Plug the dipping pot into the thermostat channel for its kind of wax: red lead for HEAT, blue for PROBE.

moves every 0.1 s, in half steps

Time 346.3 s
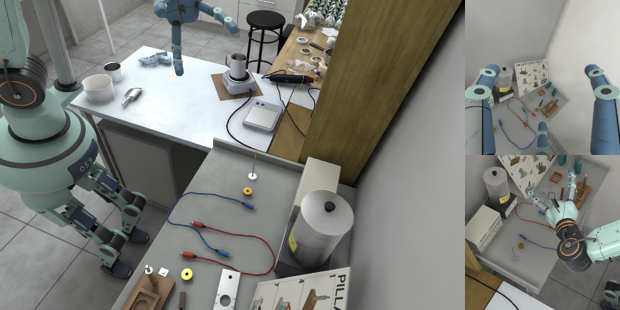C547 R484562388530525408405517474142t500418647i571541647m429541647e387520420

Rt500501500i499500500m501500500
R500504497503502500500t500512500i490494500m510494500
R499512496506504501500
R500526493510508503500t500511499i491495499m509495499
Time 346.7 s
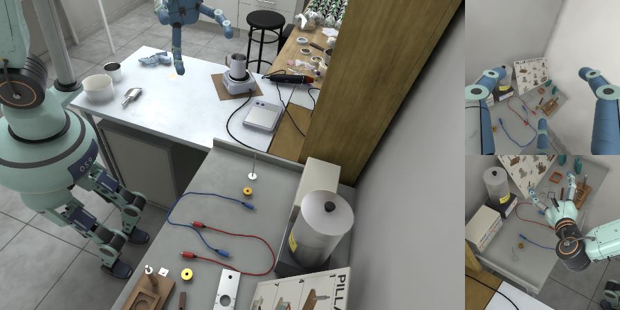C547 R484563388528526408405517475129t500428647i563536647m437536647e388520420

R500540487515512503500t500507499i491495499m509495499
R499552483520518503500t500506500i490495500m510495500
R497560480524522502500t500505500i490494500m510494500
R497564480527522502500t500506500i489494500m511494500
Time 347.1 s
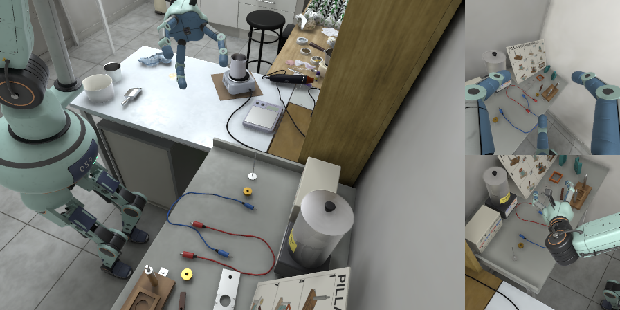C547 R484575384516540410402518490107t500436647i552530647m448530647e393522421

R494564479527524502500t500507500i490494500m510494500
R493562480527526502500t500508500i490494500m510494500
R493562480524524502500t500508500i490494500m510494500
R490562480524524502500t500508500i490494500m510494500
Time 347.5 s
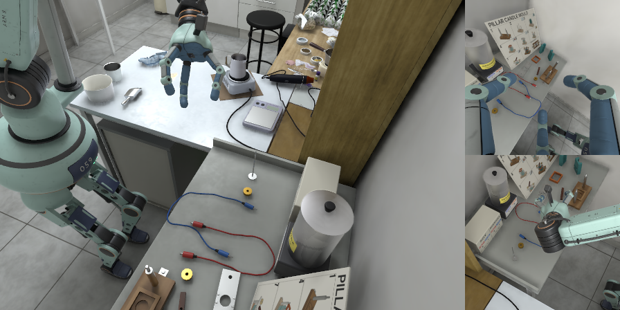C547 R482591380497559419402515514080t500446646i539523647m461523647e401525420

R488562481524526502500t500509500i490494500m510494500
R488560481523528500500t500510500i490494500m510494500
R487558483522528499500t500512500i490494500m510494500
R484558482523526500500t500512500i489494500m511494500
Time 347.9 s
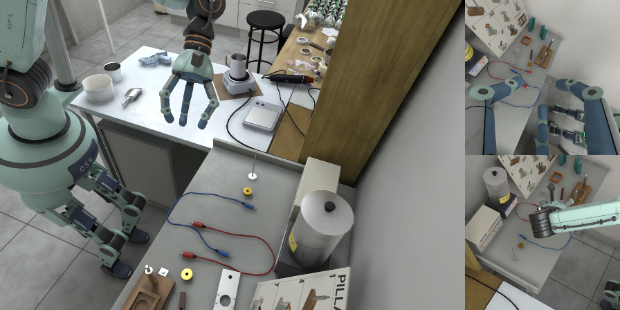C547 R479603376483570431407512534058t500456647i529517647m471517647e408528417

R484558482523526500500t500512500i491495500m509495500
R484558482520528500500t500512500i495497500m505497500
R482556483520530500500t500512500i497498500m503498500
R481556485520530500500t500504499i494496498m506496498
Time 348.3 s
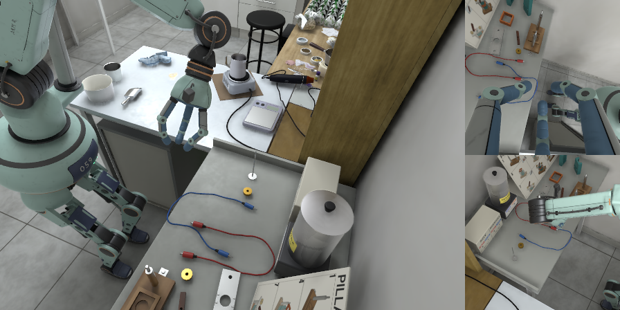C547 R475617373470580448416504555035t500472647i521512647m479512647e414532413

R478556484518528501500t500513495i480488490m520488490
R476556485518528501500t500505498i494496497m506496497
R477554487518530501500t500515495i485492492m515492492
R477552487518532501500t500497503i511507505m489507505
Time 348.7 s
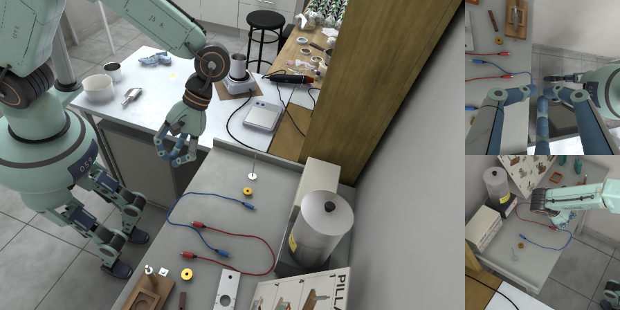C547 R469629370460586468431494572010t500482643i509505641m491505641e419536407

R476552485517530499500
R476552485516530501500
R475550487516530501500
R476546488516528501500
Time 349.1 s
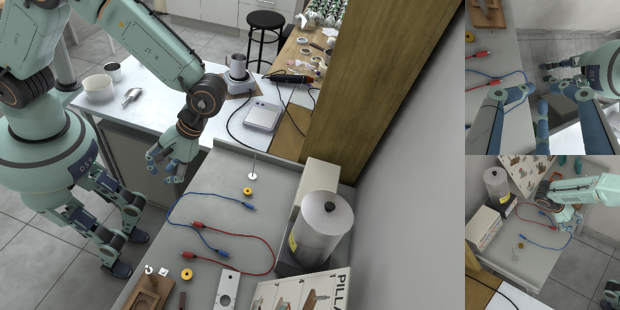C547 R463642368454589492452483586029t500477646i519511646m481511646e422541400

R477540490514526502500
R482530493508520501500
R489520496506514501500
R494510499
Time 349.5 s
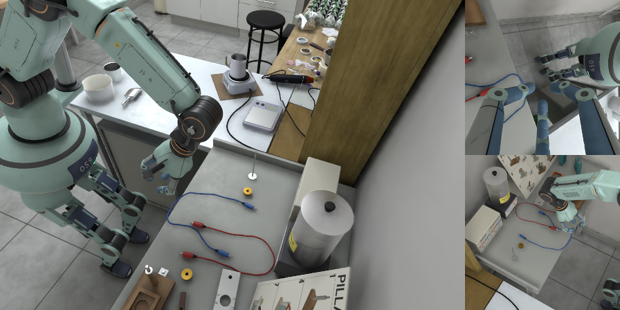C547 R460648367453588504464477590029t500477647i519511646m481511646e424544395

hold
R500500500500500500500
hold
hold
B504497500
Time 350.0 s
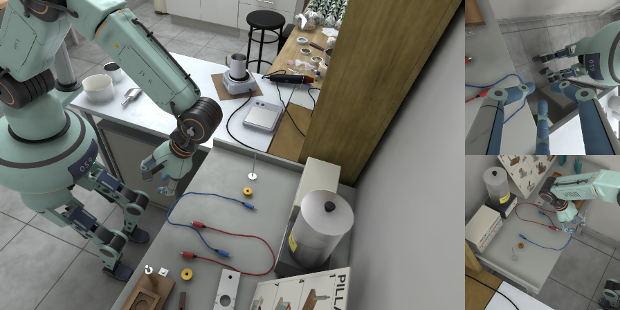C547 R460648366453588504464477590029t500477647i519511646m481511646e424544395

B515491500
R502502496 B529483500
B540477500
B544475500
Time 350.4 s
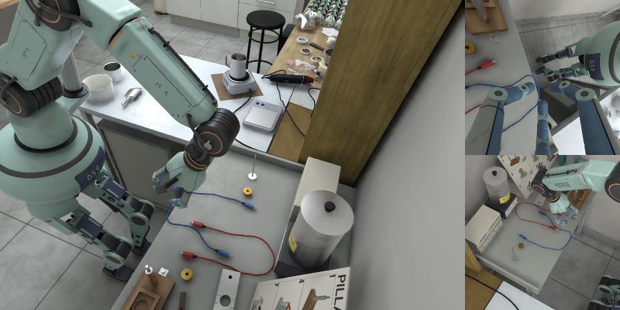C547 R471648355453588504464477590029t500477647i519511646m481511646e433544386

B541476500
B532481501
B519489501
hold
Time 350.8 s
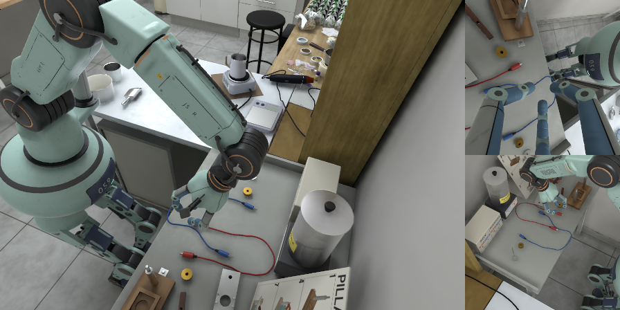C547 R482649345453588504464476590029t500477647i519511646m481511646e445544374

hold
hold
hold
hold
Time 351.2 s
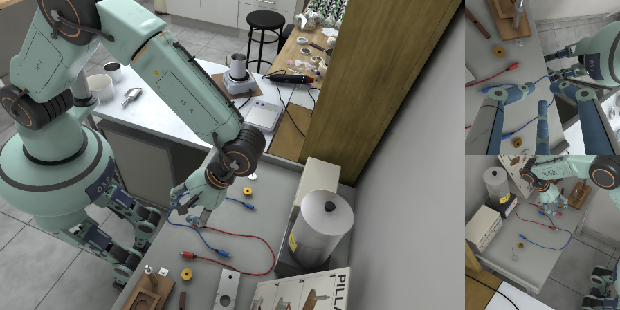C547 R481648346453588504464477590029t500477647i519511646m481511646e445544374

hold
hold
hold
hold
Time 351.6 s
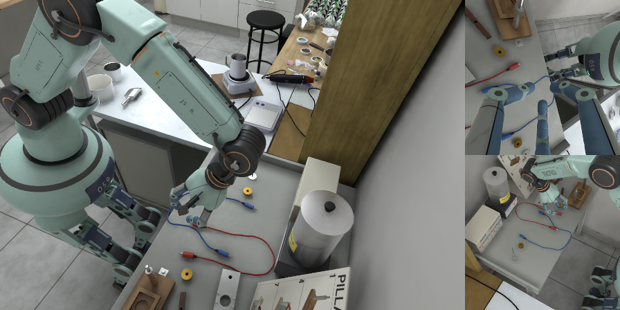C547 R481648346453588504464477590029t500477647i519511646m481511646e445544374

R504508495t500505500i497498500m503498500
R507518490501500502500
R513534480501500504500t500505500i497498500m503498500
R519548473499502506500t500505500i496498500m504498500
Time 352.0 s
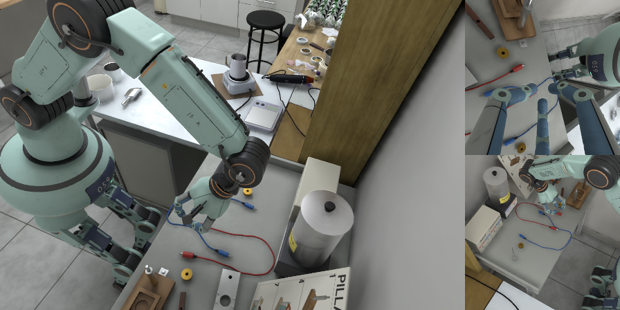C547 R482652344452587504464476590022t500482647i517510646m483510646e448548372

R524562466499502506500i496498500m504498500
R526570462500500507500t500501500i500499500m500499500
R523566465502500506500t500504498i496497498m504497498
R520556470501502504500t500501500i501500500m499500500
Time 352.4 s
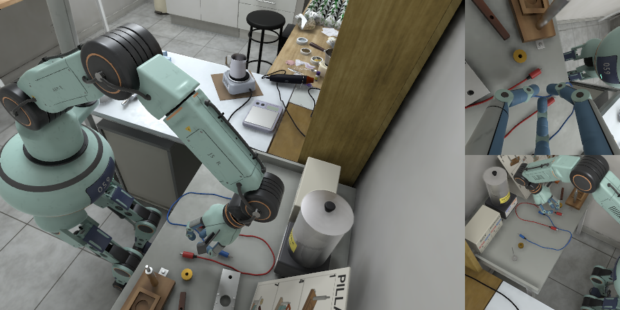C547 R488668335447584506467473590014t500486646i513507646m487507646e457563365

R514538479t500504498i495498498m505498498
R509524488498500501500t500506498i492496497m508496497
R504510495t500508496i489494494m511494494
hold
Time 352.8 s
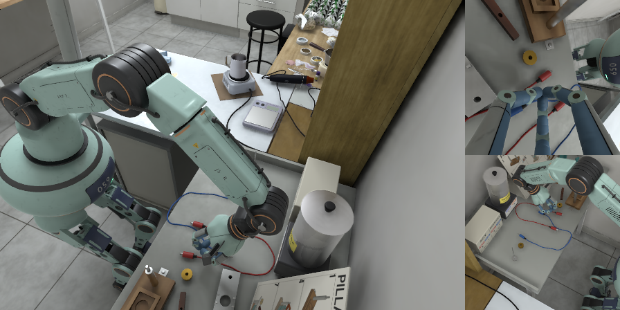C547 R490672333446584506468473591000t500492644i507504643m493504643e460571362

Rt500494503i505503504m495503504
R500500500
R499502498t500492503i507504504m493504504
R496504498500500503500t500496501
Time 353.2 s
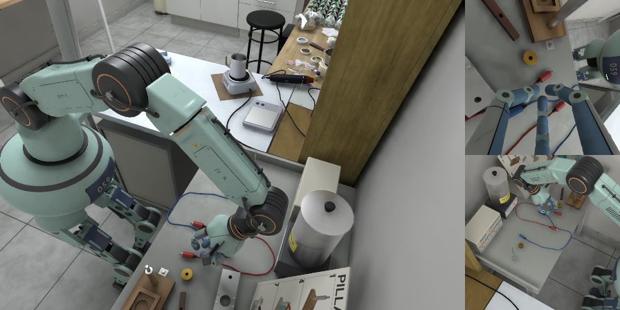C547 R489673332446584506468473591013t500485647i512507647m488507647e460570362

R493508498499500508500
R491512494498500514500
R487516493498500517500
R487516493497500515500
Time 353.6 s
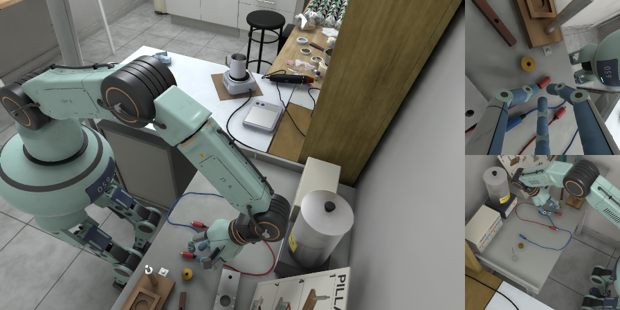C547 R487675331438579505470471591016t500484647i514508647m486508647e463576362

R491512494497500510500
R496504498499500506500
hold
R500500500
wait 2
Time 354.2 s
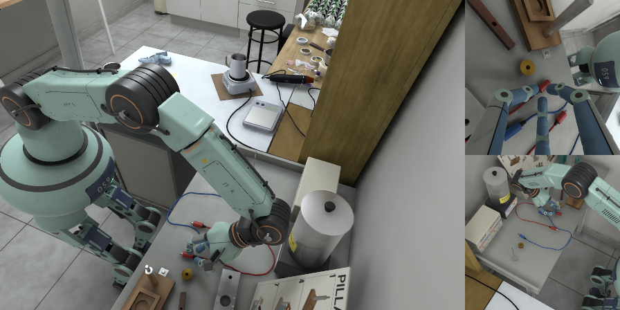C547 R486676331434575504472471591016t500484647i514508647m486508647e464579361

R497504500500502503500
R494510502499502506500
R494516502
R496518501500500503500
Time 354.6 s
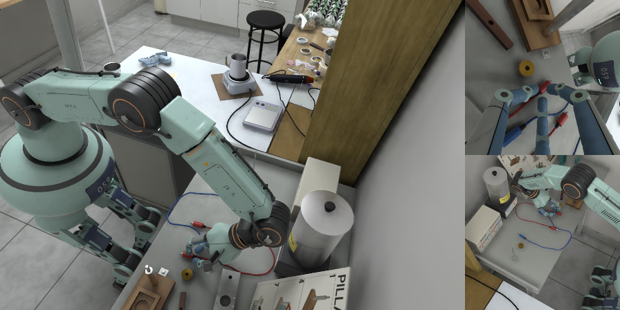C547 R485678331433574504473470592016t500484647i514508647m486508647e464581361

R496518501
R497514500
R498508501
hold
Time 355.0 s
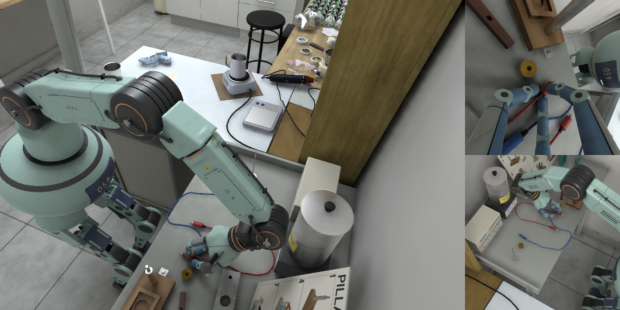C547 R484681331432573504473470592015t500485646i514508647m487509646e465583360

hold
Rt500504501i503502500m503497500
Rt500506499m506495497
Rm505496497
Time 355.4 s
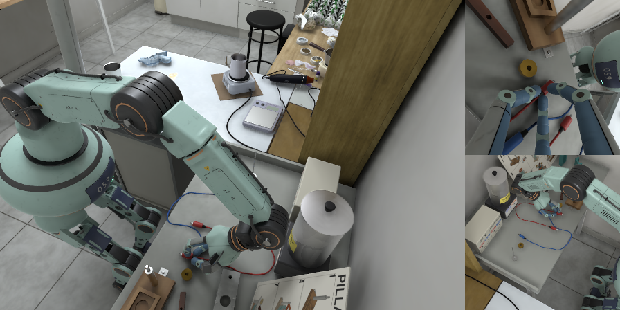C547 R484681331432573504473470592012t500489646i516509647m490506646e465583361

R500502500t500501500i503502500m502498498
Ri503502500
hold
Rm502498499
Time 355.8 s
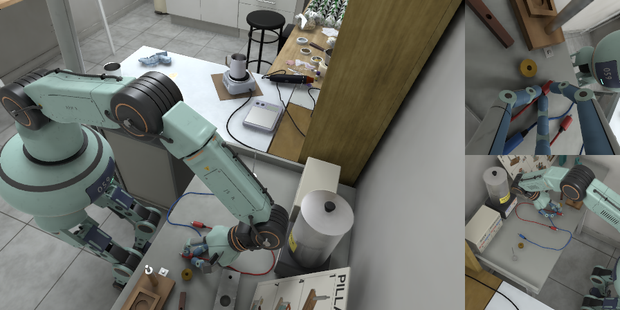C547 R484681331432573504473470592014t500489646i519511647m490507645e465583360

Rm503498499
hold
Rt500500501
Rm502499499
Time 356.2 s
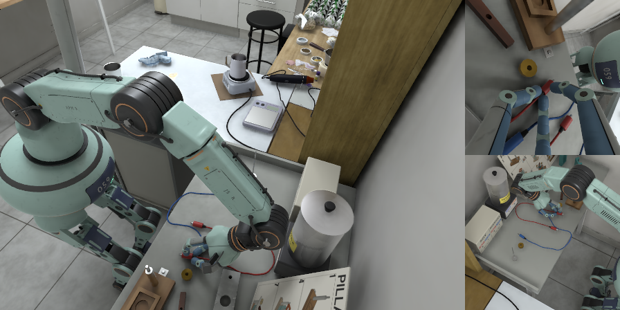C547 R484681331432573504473470592014t500490646i519511647m491507645e465583360

Rm502499499
hold
Rt500508497m503495499
Rt500511494m504493497
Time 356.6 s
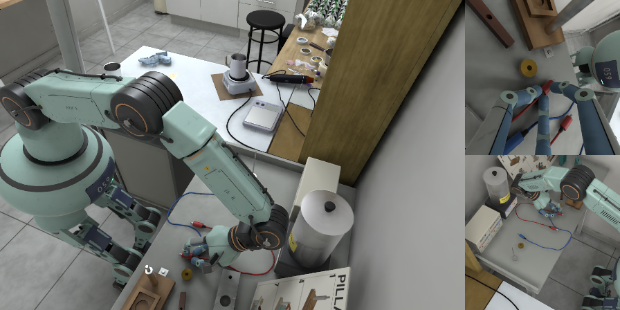C547 R484681331432573504473470592013t500491646i519511647m491508646e465583360

hold
Rt500508495m505493495
Rt500506497
Rt500505497m506492495
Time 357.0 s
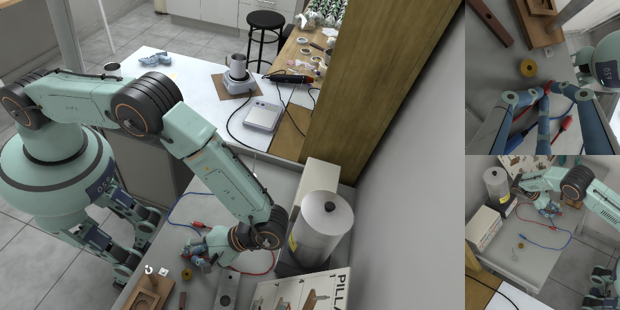C547 R484681331432573504473470592012t500494645i519511647m491508646e465583360

hold
Rt500504498
Rm507492495
hold
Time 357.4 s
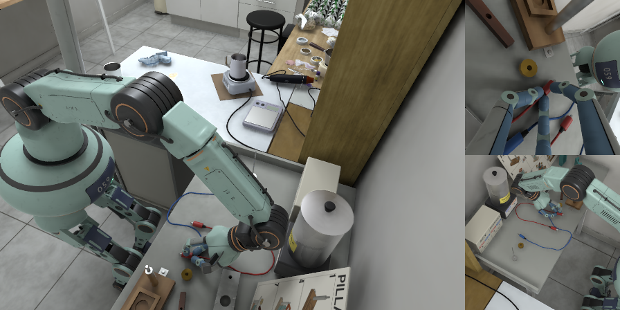C547 R484681331432573504473470592012t500493645i519511647m491508645e465583360

hold
R500496500496502498500
R500490500492506496500
R498484501485512494500
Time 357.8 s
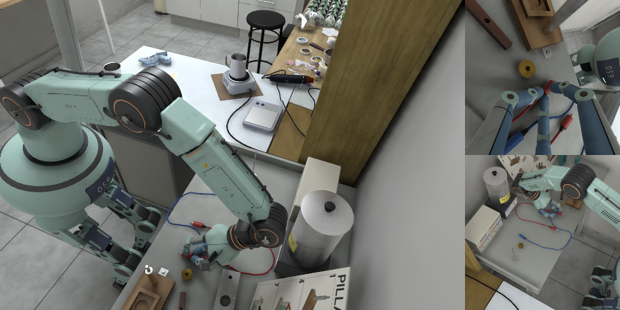C547 R484680331434575503476475594012t500493645i519511647m491508645e465581361

R500478500480516490500
R501474502476518488500
R502472503475520487500
R504474502473522485500
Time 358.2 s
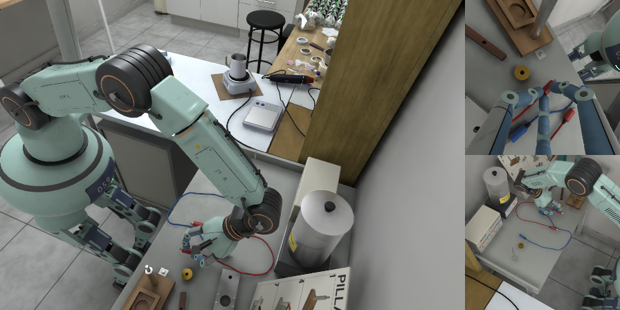C547 R485674331441581498489495599012t500493645i519511647m491508645e461571363

R504474502475522484500
R504476502477522483500
R506478501477524483500
R507480502479524483500
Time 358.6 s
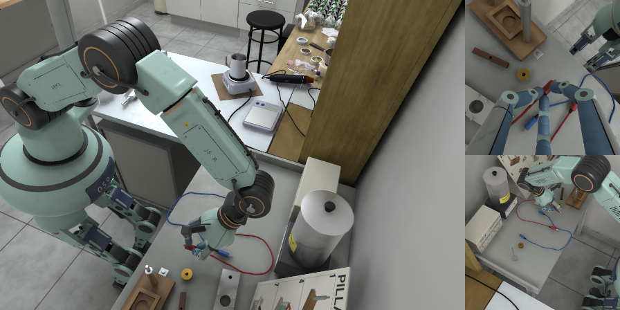C547 R486669331451587492507513599012t500493645i519511647m491508645e457561366

R508482504479524483500
R508484504481524482500
R508484504481524482500
R510486503481526479500
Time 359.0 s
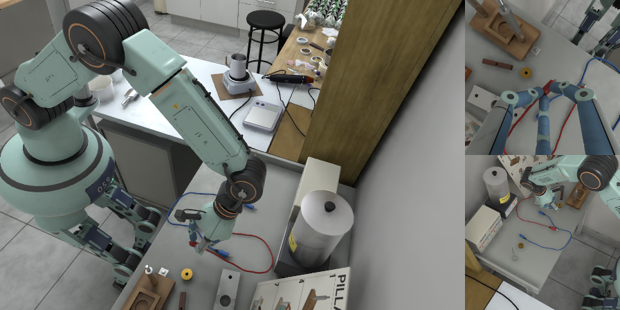C547 R488666332462592487528525593012t500493645i519511647m491508645e452554369

R510488503483526478500
R510488503484526479500
R511488504485526481500
R512490506487526480500
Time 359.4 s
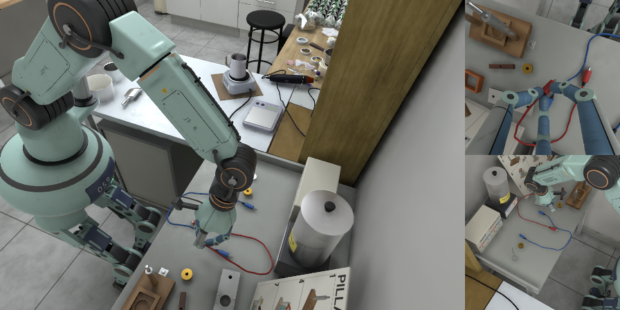C547 R491664332473595483548529583012t500493645i519512647m491508645e448548372

R512492503489528479500
R512492503489528479500
R512494503490528477500
R514494505493528478500
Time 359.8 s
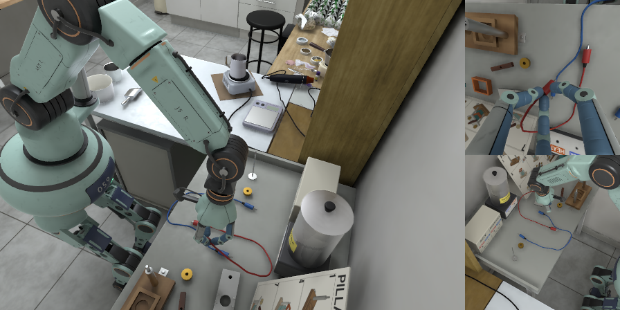C547 R494662333486597479571524566012t500493645i519512647m491508645e445544374

R512496506493528478500
R514498505493528478500
R514498505496528478500
R512498503497528477500
